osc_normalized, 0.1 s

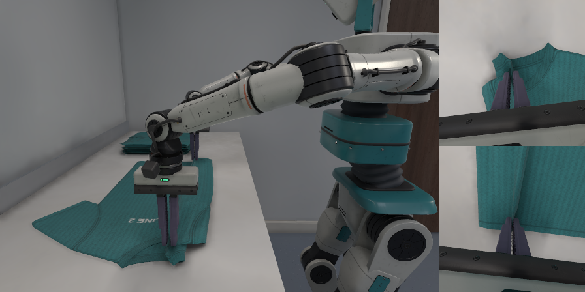R 601 -292 33, 0 0 -100, 100 4 0, 4. L 572 327 34, 1 0 -100, 100 4 1, 8. Base. Camera 432 874 399, 5 -96 -26, -100 -5 1

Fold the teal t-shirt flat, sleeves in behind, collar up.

[0.000, 0.000, 0.000, 0.000, 0.000, 0.000, 0.76, 0.000, 0.000, 0.000, 0.000, 0.000, 0.000, 0.87, 0.000, 0.000, 0.000]
